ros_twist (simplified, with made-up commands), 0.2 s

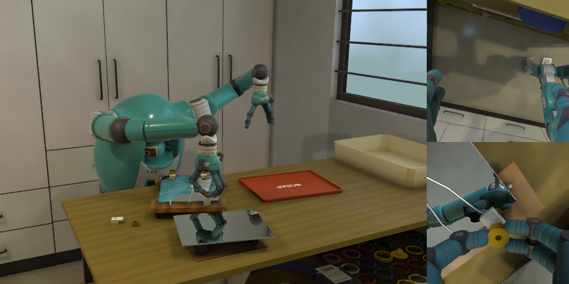R 657 -140 76, 1 -1 -100, 94 33 0, 15, tips 0 -18 129, 12 15 131, -12 15 130. L 270 450 171, -1 0 -100, 0 -100 0, 126, tips 0 75 145, 12 -74 147, -12 -74 147. Base. Camera 1816 -1011 640, -76 59 -26, 61 79 0

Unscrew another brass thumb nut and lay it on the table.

right_twist: {linear: {x: 0.002, y: -0.057, z: 0.045}, angular: {x: 0.00, y: 0.00, z: -0.21}}
right_gripper: {position: 0.000}
right_thumb: {thumb_x: 0.000, thumb_y: 0.000, thumb_z: 0.000}
right_index: {index_x: 0.000, index_y: 0.000, index_z: 0.000}
right_middle: {middle_x: 0.000, middle_y: 0.000, middle_z: 0.000}
left_twist: {linear: {x: 0.000, y: 0.000, z: 0.000}, angular: {x: 0.00, y: 0.00, z: 0.00}}
left_gripper: {position: 0.126}
left_thumb: {thumb_x: 0.000, thumb_y: 0.000, thumb_z: 0.000}
left_index: {index_x: 0.000, index_y: 0.000, index_z: 0.000}
left_middle: {middle_x: 0.000, middle_y: 0.000, middle_z: 0.000}
cmd_vel: {linear: {x: 0.000, y: 0.000}, angular: {z: 0.00}}
